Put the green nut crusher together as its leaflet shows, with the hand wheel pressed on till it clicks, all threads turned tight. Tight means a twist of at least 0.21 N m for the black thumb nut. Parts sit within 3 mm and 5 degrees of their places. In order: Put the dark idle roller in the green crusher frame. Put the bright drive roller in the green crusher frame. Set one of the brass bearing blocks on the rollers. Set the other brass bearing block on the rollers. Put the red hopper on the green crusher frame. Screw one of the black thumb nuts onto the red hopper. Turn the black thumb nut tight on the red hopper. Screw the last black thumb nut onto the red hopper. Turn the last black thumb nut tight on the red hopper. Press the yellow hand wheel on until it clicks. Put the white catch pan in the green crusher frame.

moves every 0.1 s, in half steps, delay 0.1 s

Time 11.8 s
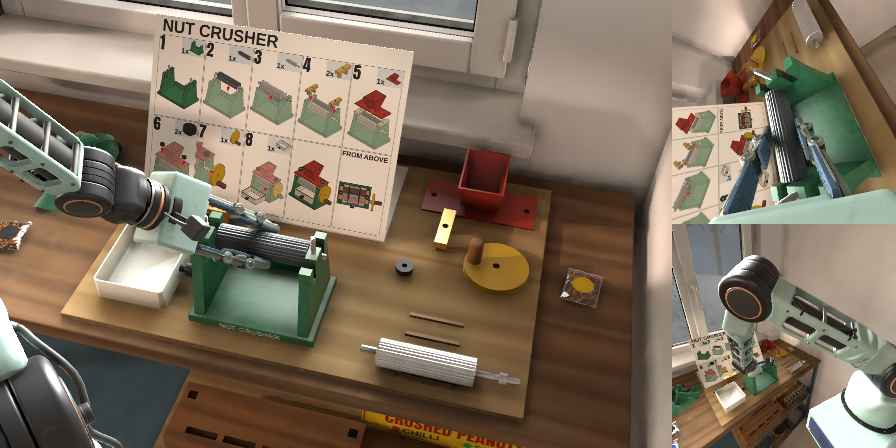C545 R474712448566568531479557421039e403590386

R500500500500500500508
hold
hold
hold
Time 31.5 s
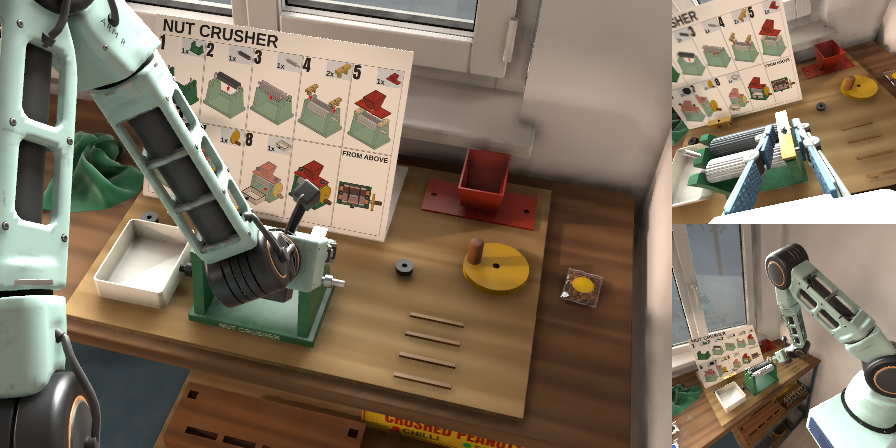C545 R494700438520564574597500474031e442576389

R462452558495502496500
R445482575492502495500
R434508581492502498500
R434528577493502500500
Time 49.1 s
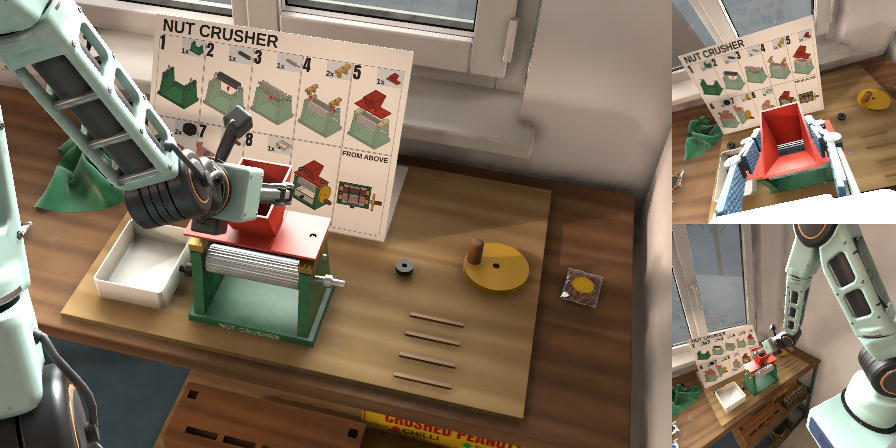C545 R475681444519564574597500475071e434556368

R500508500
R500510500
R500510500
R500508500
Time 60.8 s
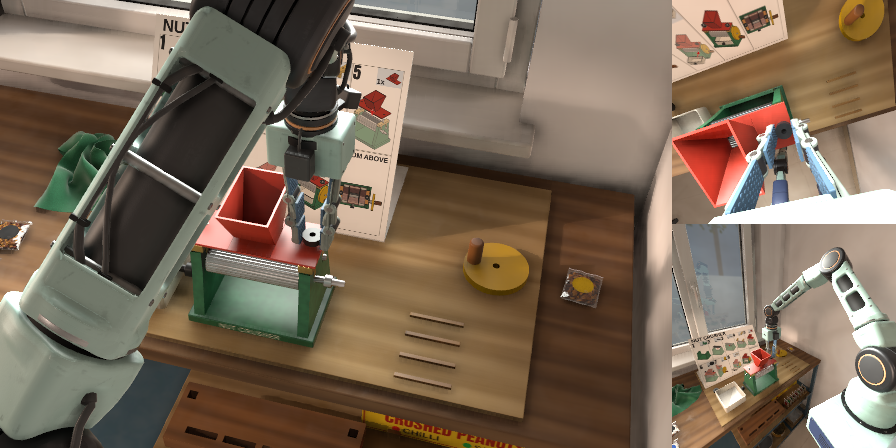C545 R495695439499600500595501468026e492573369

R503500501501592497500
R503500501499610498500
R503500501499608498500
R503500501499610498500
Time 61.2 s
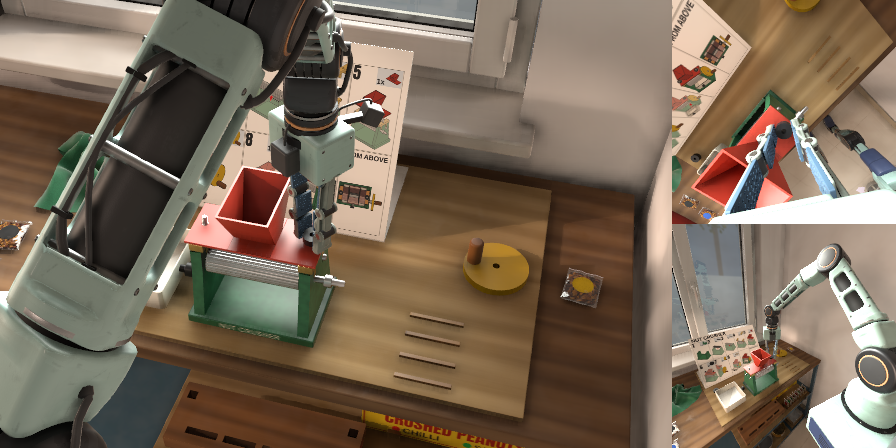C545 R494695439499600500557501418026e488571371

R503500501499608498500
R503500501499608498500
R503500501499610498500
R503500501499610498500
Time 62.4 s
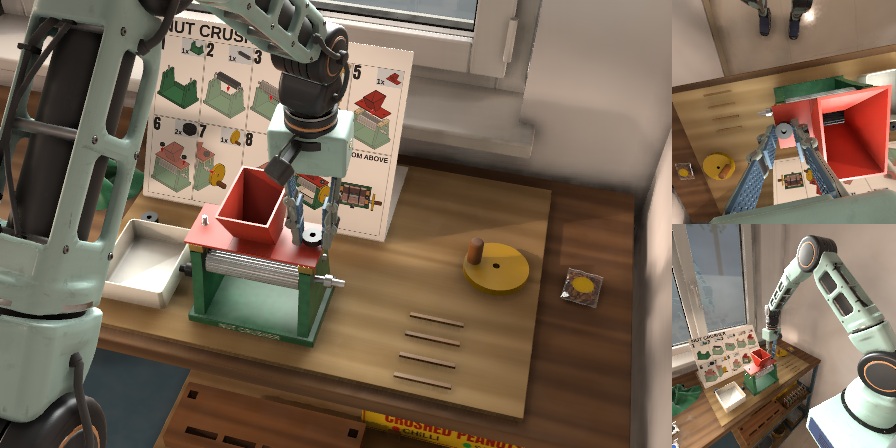C545 R495696439500600500408500538026e464568380

R500498500500608500500
R500498500500606500500
R500498500499606498500
R498498501500608500500
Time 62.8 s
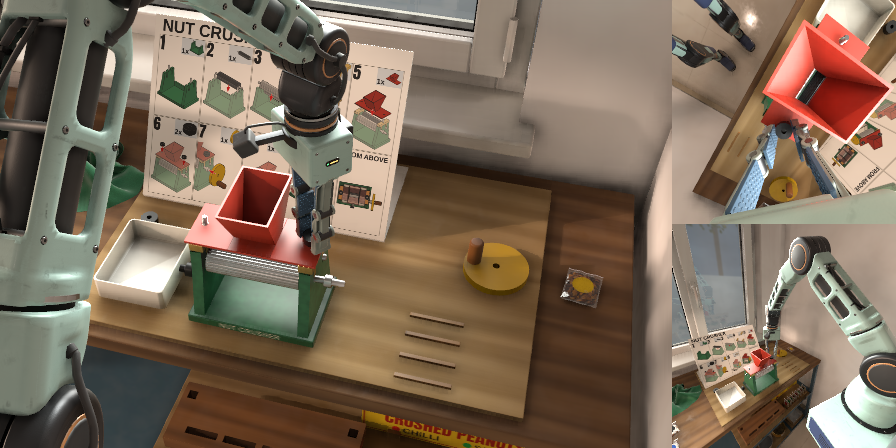C545 R495696439500600500455500589026e459569382

R498498501500610500500
R499498503499608498500
R499498503500608500500e460518519
R499498503500610500500
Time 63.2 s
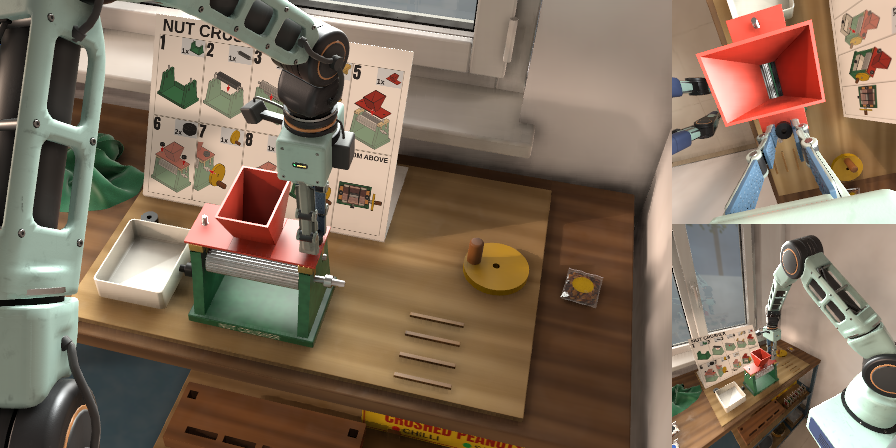C545 R495696439500600500535500594026e452571385

R499498503500608500500
R500498504498608501500
R500498504498606501500
R500498504500606500500
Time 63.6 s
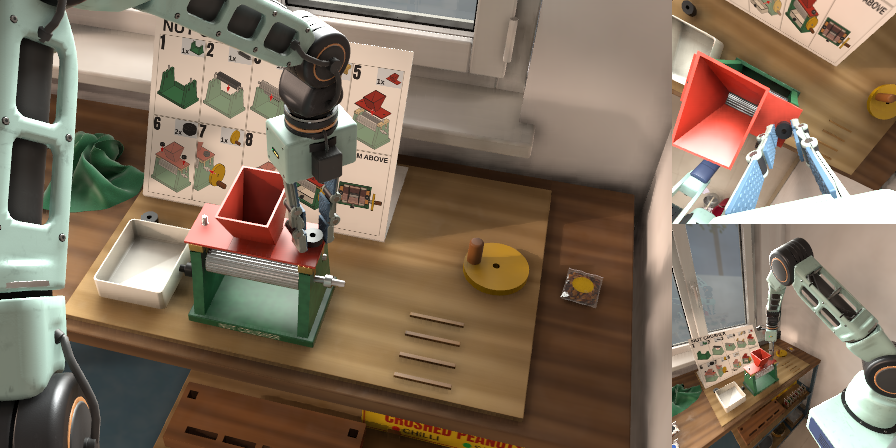C545 R495696439499600500592501538026e444575389

R500498504500608500500
R500498504499608498500
R501498506499600498500
R503498505500566500500
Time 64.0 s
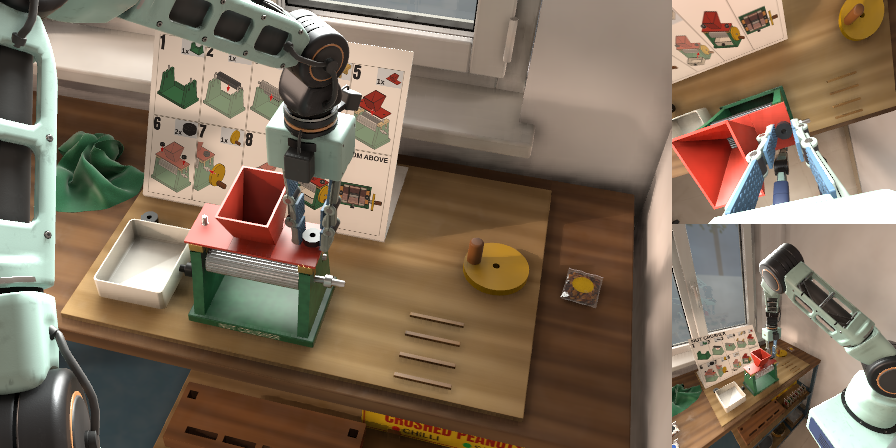C545 R495696439499600499591500459026e437579392

R503498505502528499510
R503498505502508499508
hold
R499500498
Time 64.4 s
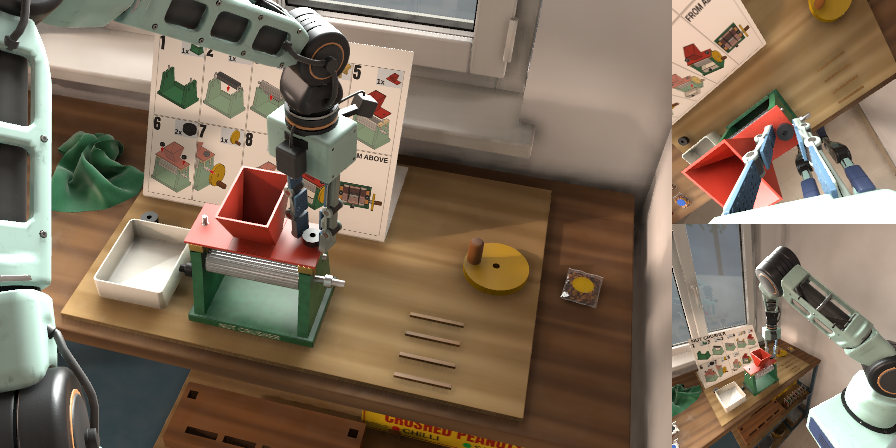C545 R495696440500600500580500440035e435581393

R499500498500492500500
R499500498500454500500
R501502497500412500500e518484491
R501500497500396500500
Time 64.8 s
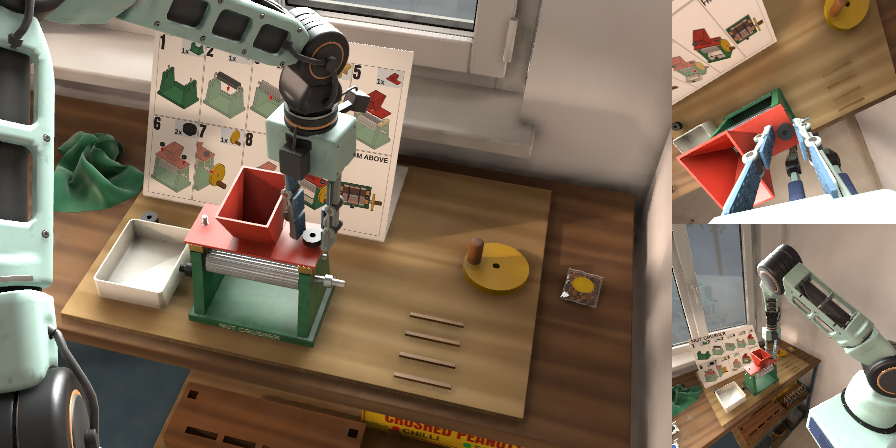C545 R495696440500600500596500470035e437579392

R499500498500392500500
R500500500500390500500
R500500500500392500500
R500500500500390500500
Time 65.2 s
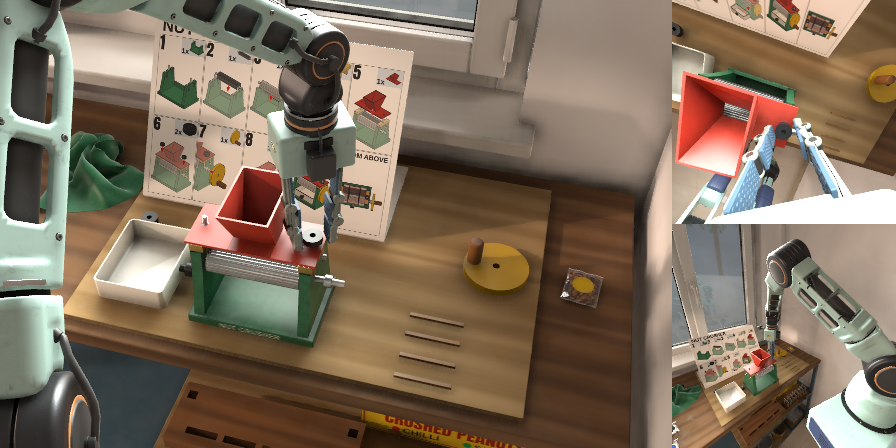C545 R495696439500600500591500540035e442576390

R500500500501390502500
R499500498501390502500
R502498499500392500500
R500500500500392500500
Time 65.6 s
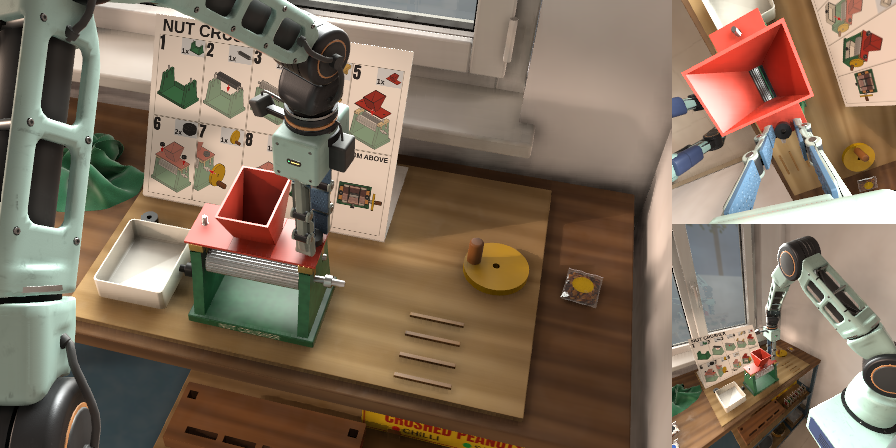C545 R495696439500600500532500595035e450572386

R500500500500392500500
R500500500501390502500e530490487
R500500500501392502500
R500500500500392500500
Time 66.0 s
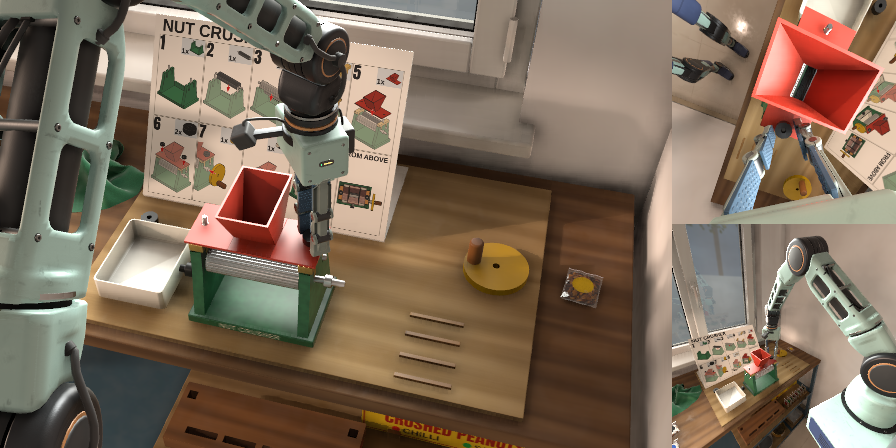C545 R495696439500600500452500588035e457569383

R499500498500390500500
R499500498500392500500
R500500500500392500500
R501500502500390500500
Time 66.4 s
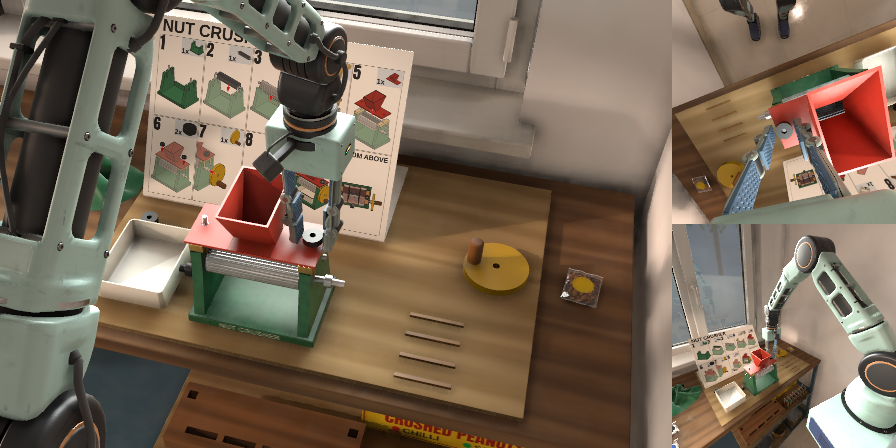C545 R495696439500600500403500524035e464568380

R501500502501394502500
R500500500501392502500
R501500497500390500500
R499500498500390500500
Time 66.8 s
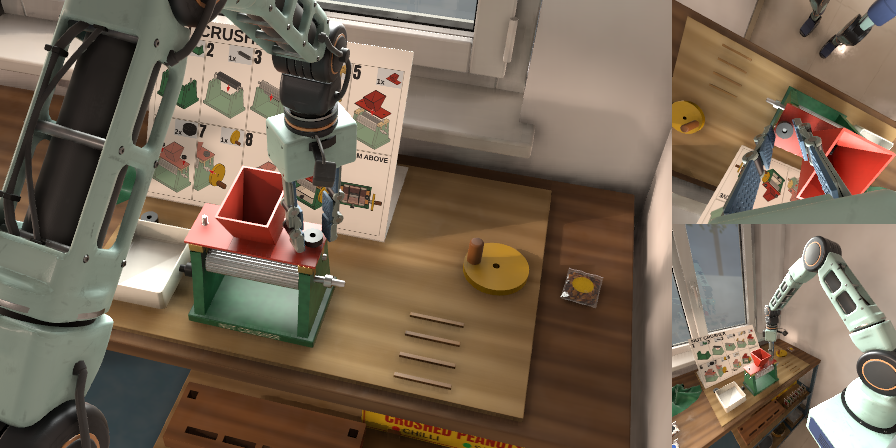C545 R495696439500600500416500445035e472567377

R500500500500392500500
R500500500500394500500
R500500500500394500500
R500502500500392500500
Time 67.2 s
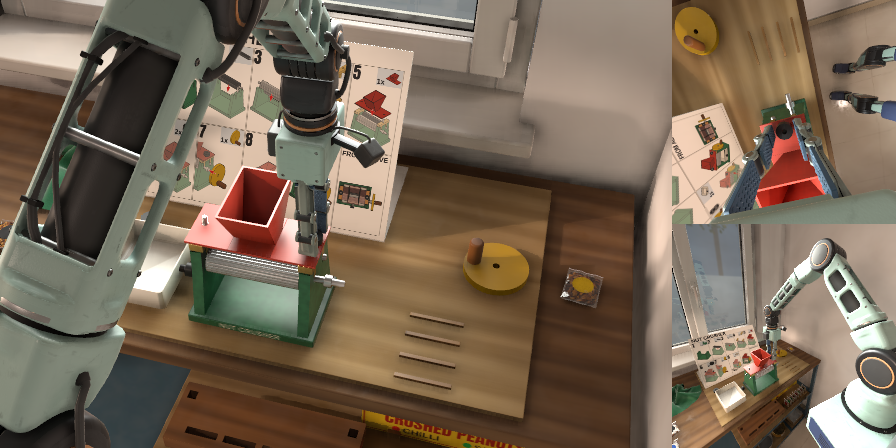C545 R495696439500600500483500401035e479568374

R500502500498390501500e529510490
R500500500498392501500
R500500500501390502500
R500500500501392502500
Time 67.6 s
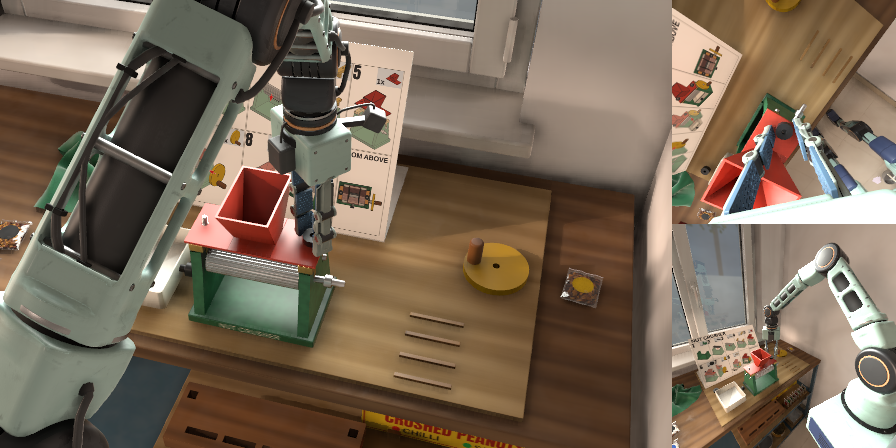C545 R495696440500600500561500421035e486570372

R499502498500398500500
R500500500500436500500
hold
hold
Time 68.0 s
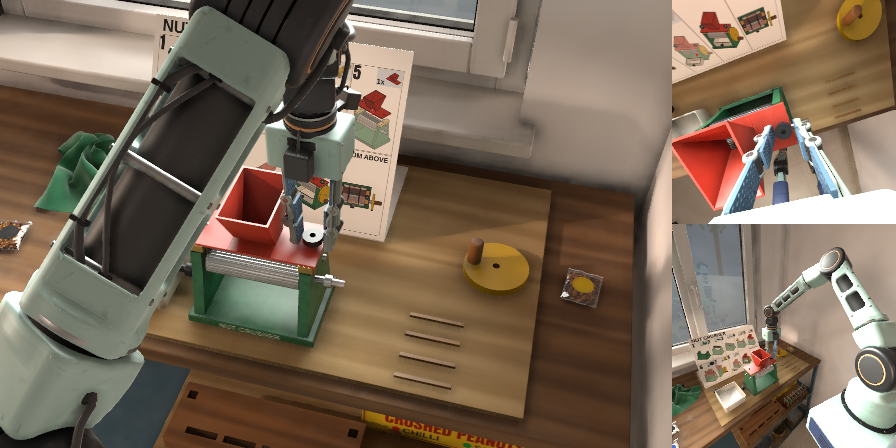C545 R495696439500600500595500468035e492573369

R500502500500500500488
hold
R500500500
hold
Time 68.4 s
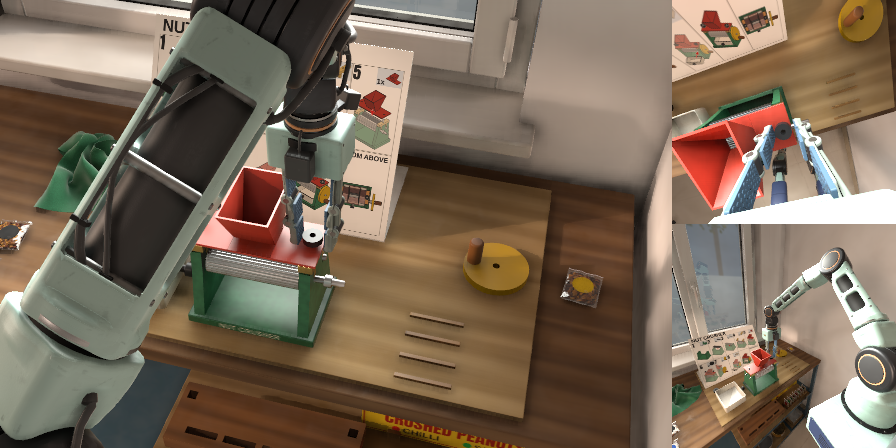C545 R495696439500600500595500469035e492573369

hold
hold
hold
R502500499500502500495
hold
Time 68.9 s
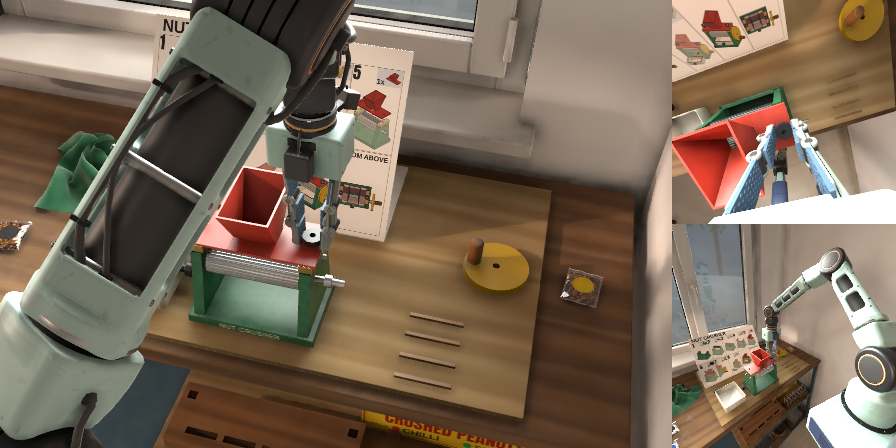C545 R495696439500600500595500468026e493573369

R502500499500500500500
hold
R502500499500508500500
R502500499500546500500
R502500499500586500500
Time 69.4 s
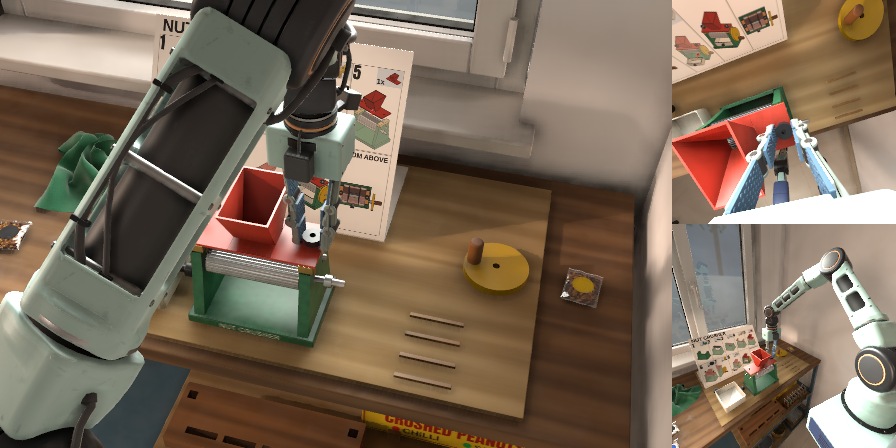C545 R495696439499600500592501461026e491572370

R502500499499604498500
R500500500499608498500
R500500500499608498500
R500500500499608498500
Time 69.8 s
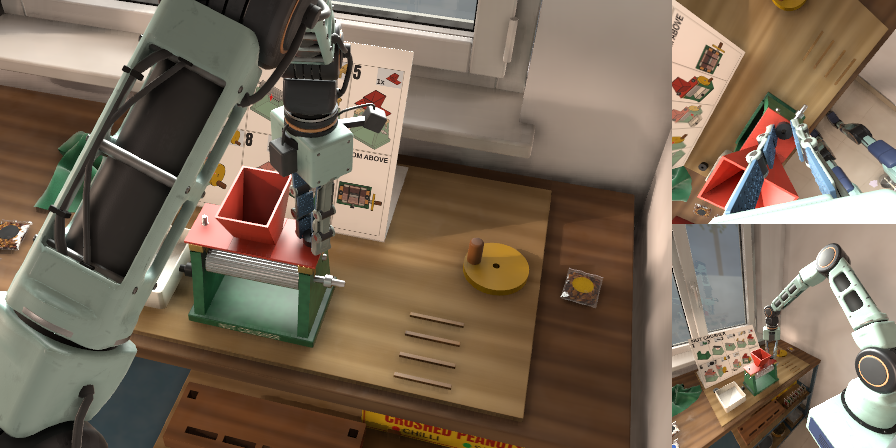C545 R495696439499600500548501412026e486570371

R500498500499610498500
R500498500499606498500
R501498502500606500500e462494518
R501498502500608500500
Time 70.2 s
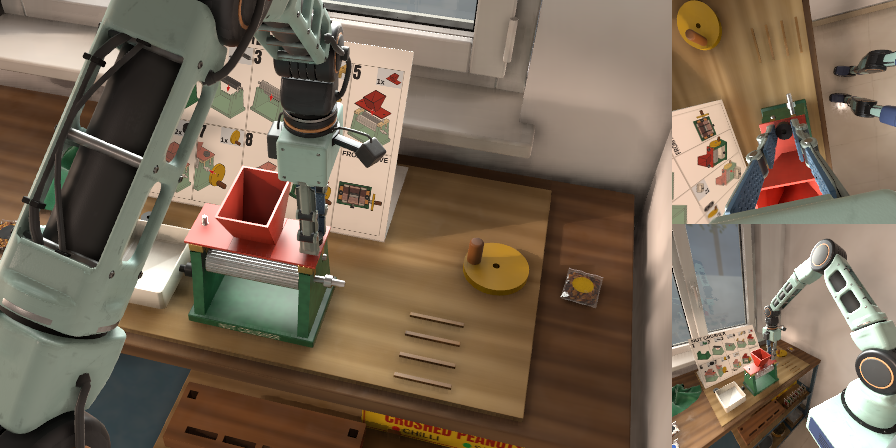C545 R495696439500600500468500405026e479568374

R501498502499608498500
R501498502497608499500
R501498502500608500500
R501498502500610500500
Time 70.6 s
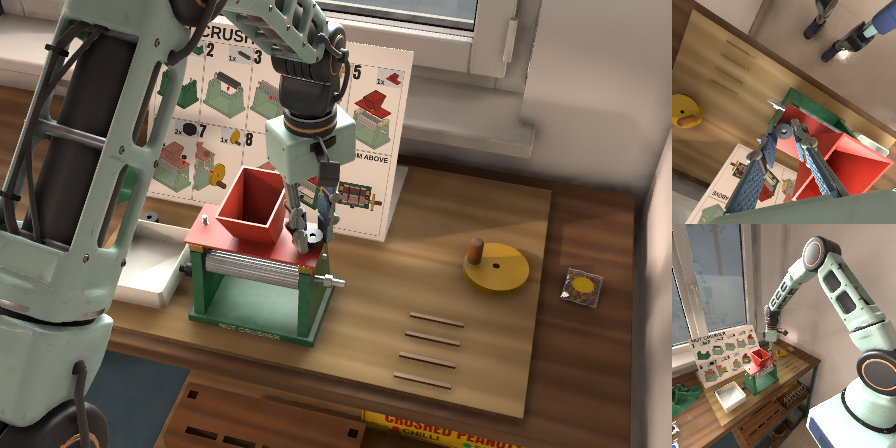C545 R495696439500600500409500458026e471568378

R501498502500608500500
R501498502499608498500
R501498502499608498500
R501498502501610497500
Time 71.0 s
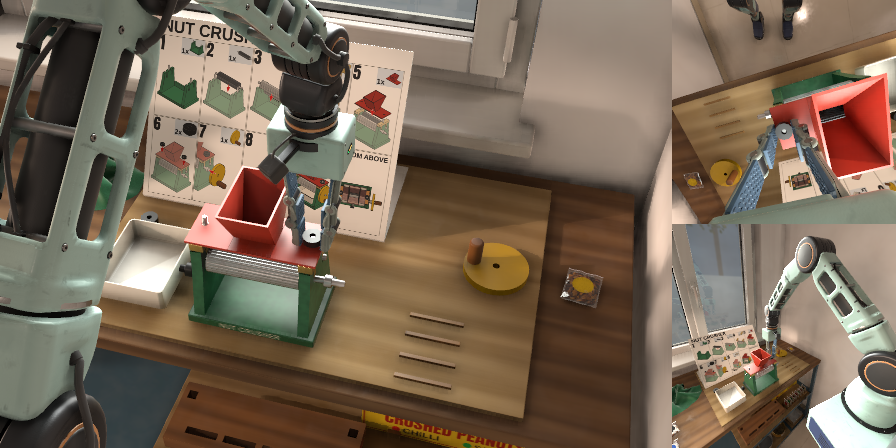C545 R495696439499600500407499538026e464568381

R501498502501608497500
R501498502499608498500
R501498502500608500500e460512515
R501498502500606500500
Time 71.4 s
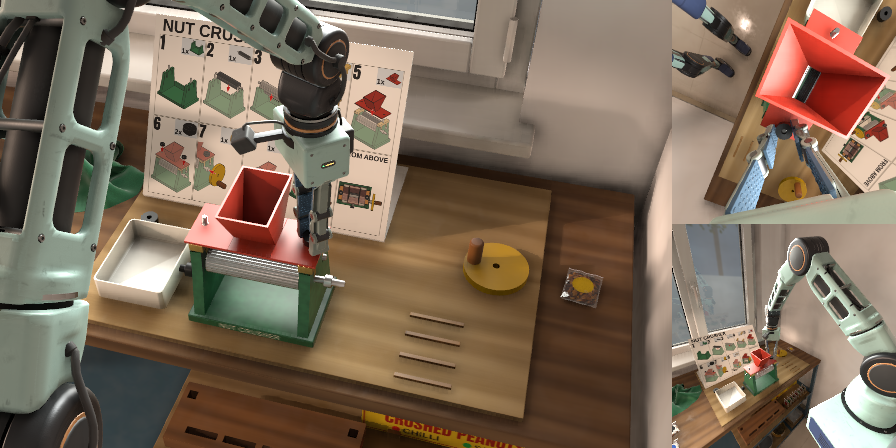C545 R495696439499600500465500594026e457569384

R501498502499608498500
R501498502499610498500
R501498502499606498500
R501498502499608498500
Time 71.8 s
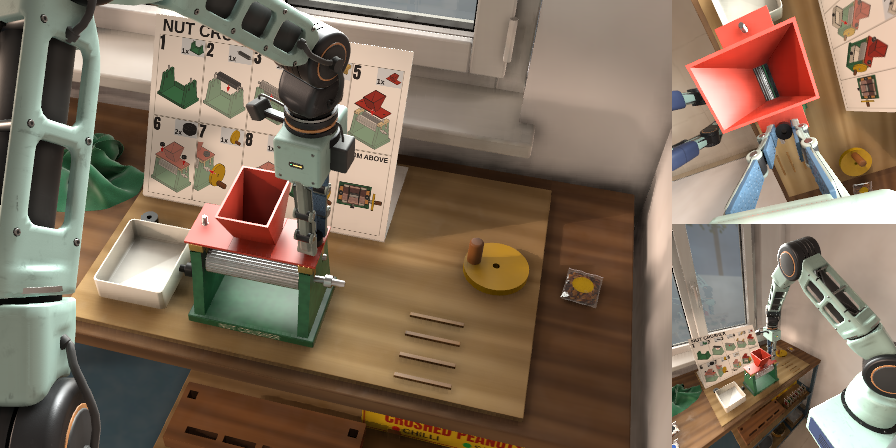C545 R495696439499600500544500590026e449572387

R501498502500608500500
R501496502500610500500
R501496502500608500500
R501496502499606498500
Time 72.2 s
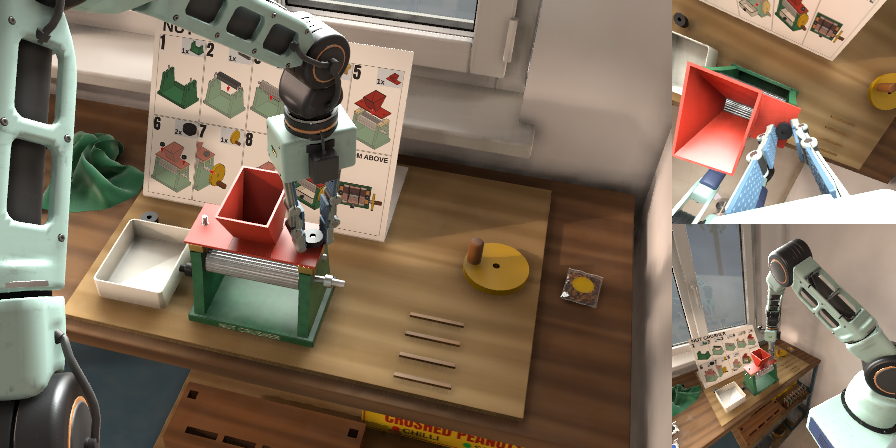C545 R495696439499600500598501519026e441577390

R501496502499610498500
R501496502500600500500e469526514
R501496502500564500500
R501496502500530500510
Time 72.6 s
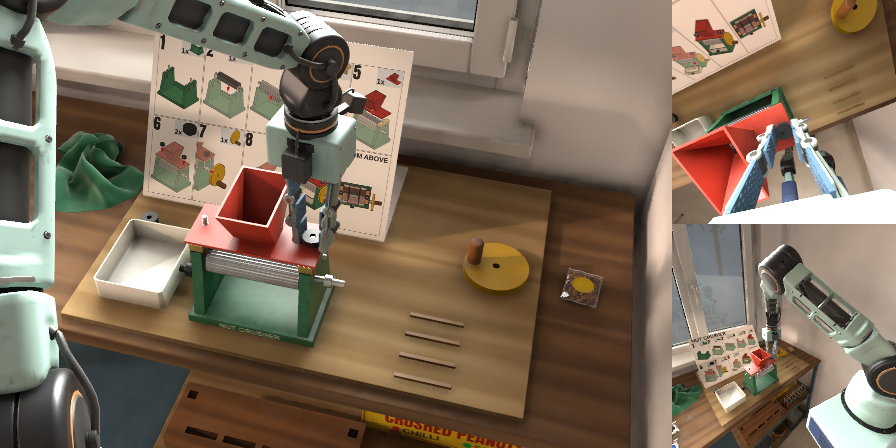C545 R495696439499600500588501452026e436581392

R501496502500510500508
hold
hold
R499502498500490500500
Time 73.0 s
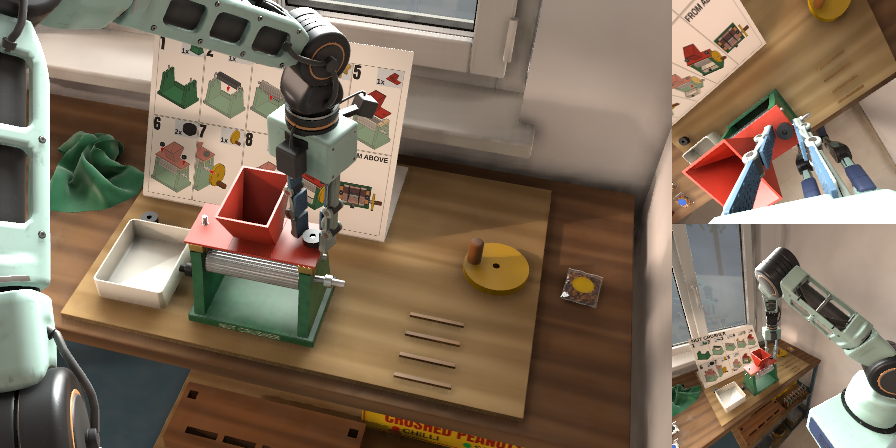C545 R495696440499600500580500440034e434582393

R499502498500454500500
R500502500500414500500
R502500499500394500500
R500500500500390500500
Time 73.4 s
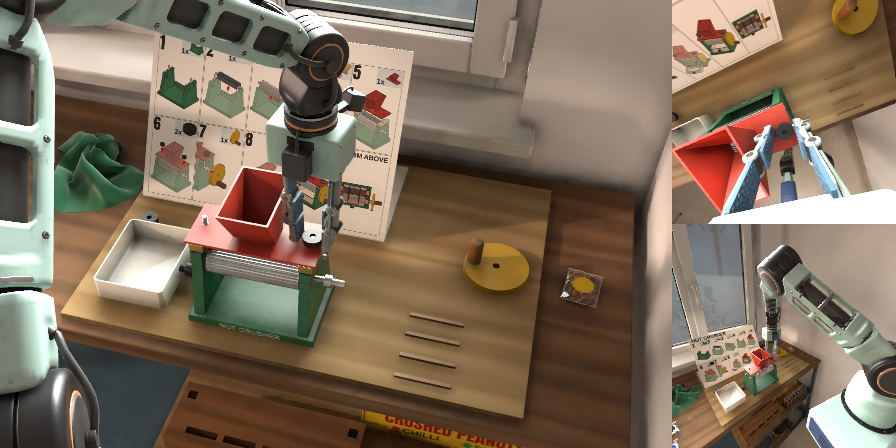C545 R495696439500600500598500480034e439579391

R500500500502390499500
R500500500502390499500
R501500497500390500500
R500498500500390500500
